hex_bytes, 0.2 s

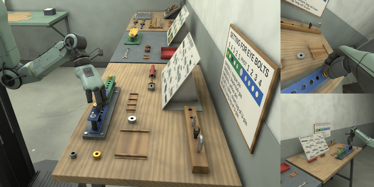R -179 511 794, 1 100 -1, 51 -1 -86, 0, tips 35 62 141, 31 71 150, 9 70 149, -13 52 67. Base. Camera 626, -1 50 86, 100 1 0

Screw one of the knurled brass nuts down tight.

800800800800800800FFF80671F86281489782E80388B83A8007E683B800800800
